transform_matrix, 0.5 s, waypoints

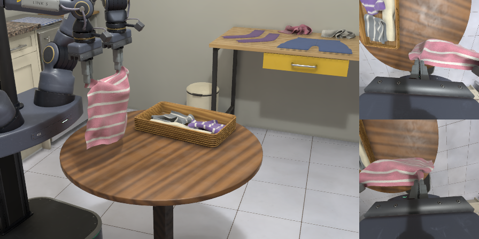R 418 -77 307, 0 0 -100, 0 -100 0, 2. L 422 87 307, 0 0 -100, 0 -100 0, 2. Camera 1275 -1134 731, -42 82 -39, 89 45 0
right matrix: 1.000 0.000 0.003 0.418 0.000 -1.000 0.000 -0.077 0.003 0.000 -1.000 0.307; gripper: 0.002
left matrix: 1.000 -0.002 0.000 0.422 -0.002 -1.000 -0.001 0.087 0.000 0.001 -1.000 0.307; gripper: 0.002

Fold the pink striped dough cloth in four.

right matrix: 1.000 -0.001 0.003 0.414 -0.001 -1.000 0.000 -0.075 0.003 0.000 -1.000 0.301; gripper: 0.000
left matrix: 1.000 -0.002 0.000 0.418 -0.002 -1.000 -0.001 0.089 0.000 0.001 -1.000 0.301; gripper: 0.000
